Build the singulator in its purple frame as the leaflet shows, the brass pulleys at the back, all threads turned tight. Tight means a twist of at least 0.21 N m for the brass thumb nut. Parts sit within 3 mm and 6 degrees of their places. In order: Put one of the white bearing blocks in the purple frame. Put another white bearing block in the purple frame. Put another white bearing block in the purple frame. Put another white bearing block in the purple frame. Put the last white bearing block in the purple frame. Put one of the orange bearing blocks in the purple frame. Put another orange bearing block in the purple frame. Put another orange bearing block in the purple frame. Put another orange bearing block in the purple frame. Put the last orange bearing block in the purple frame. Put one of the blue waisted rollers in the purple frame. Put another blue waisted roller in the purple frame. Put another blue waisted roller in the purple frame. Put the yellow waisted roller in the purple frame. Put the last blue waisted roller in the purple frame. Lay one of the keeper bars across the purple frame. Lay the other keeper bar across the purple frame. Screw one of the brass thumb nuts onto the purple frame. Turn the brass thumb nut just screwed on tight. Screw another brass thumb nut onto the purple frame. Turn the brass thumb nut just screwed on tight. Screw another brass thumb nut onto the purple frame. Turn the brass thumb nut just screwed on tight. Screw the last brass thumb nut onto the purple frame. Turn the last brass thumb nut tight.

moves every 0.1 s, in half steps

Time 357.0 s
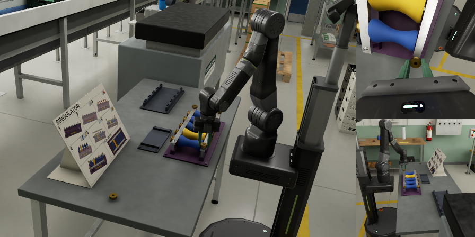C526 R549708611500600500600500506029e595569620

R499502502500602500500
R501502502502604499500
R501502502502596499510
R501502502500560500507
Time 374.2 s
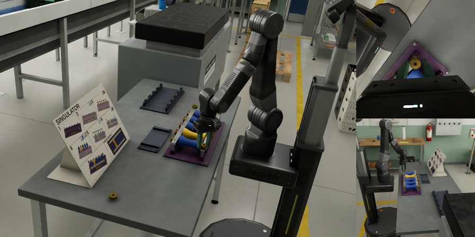C526 R549709611500600500419500441036e594570619

R501498502500392500500
R500498500498392501500
R502500499498394501500
R501500502500394500500
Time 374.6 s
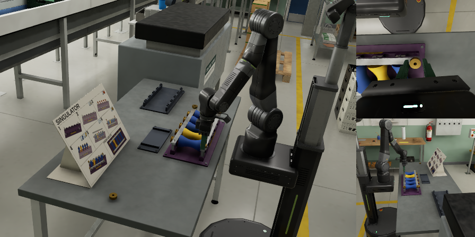C526 R549709611500600500488500401036e594570619

R501500502500400500500
R500500500500440500500
R500500500500480500500
hold
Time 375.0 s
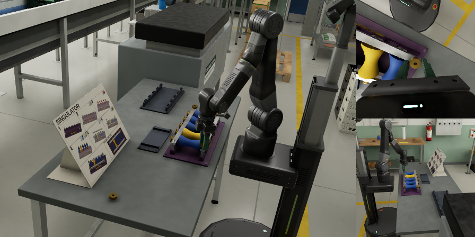C526 R549709611501600500526500403036e594570619

R501498502500500500464
hold
hold
hold
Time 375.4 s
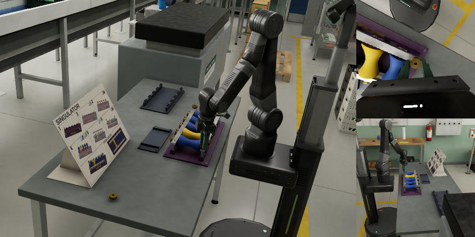C526 R549708611501600500526500403030e594570619

hold
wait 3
R500500500500546500500
R500500500500592500500
R500500500501606502500
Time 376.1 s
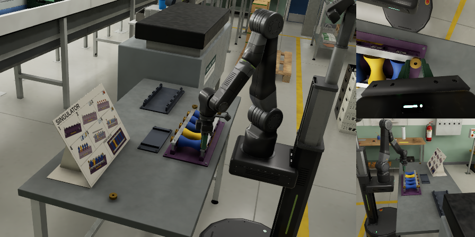C526 R549709611501600500492500400029e594570619

R502500499501606502500
R502500499500606500500
R502500499499608498500
R500500500500608500500
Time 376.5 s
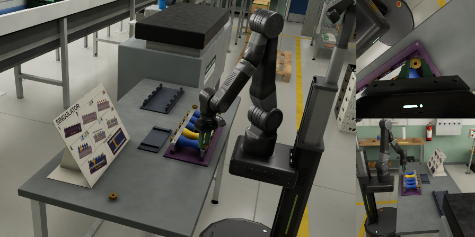C526 R549709611500600500421500438029e594570619

R499500498500606500500
R499500498500606500500
R499500498500608500500
R499500498500608500500
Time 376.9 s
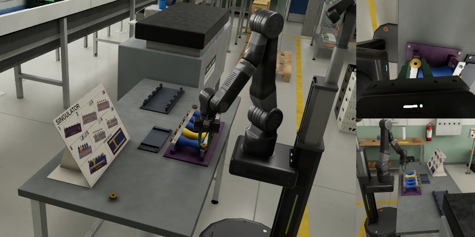C526 R549709611500600500401500516029e594570619

R499500498500606500500
R499500498498606501500
R499500498498606501500
R498500499500608500500
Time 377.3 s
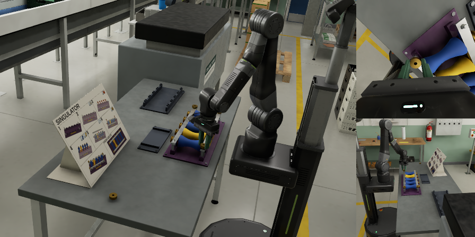C526 R549709611500600500444500583029e594570619

R498500499500608500500
R498500499500606500500
R498500499500606500500
R498500501501606502500
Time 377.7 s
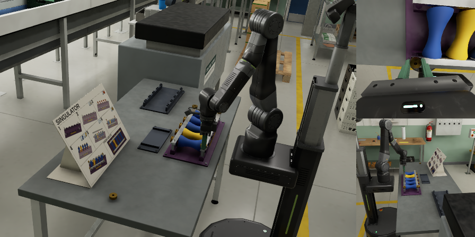C526 R549709611501600500513500599029e594570619

R498502501501606502500
R498502501500608500500
R498502501500608500500
R498502501500606500500
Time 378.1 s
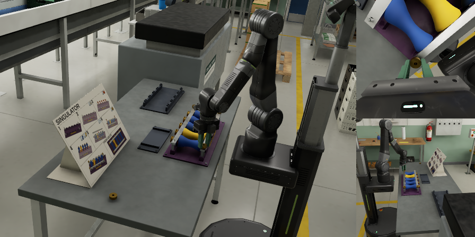C526 R549709611500600500587500549029e594570619

R498502501500606500500
R498502501500606500500
R500502500500608500500
R501502502500608500500
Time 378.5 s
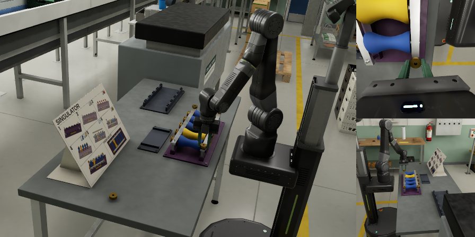C526 R549709611500600500598500480029e594570619

R501502502500598500510
R501502502500560500507
R501500502500522500500
hold
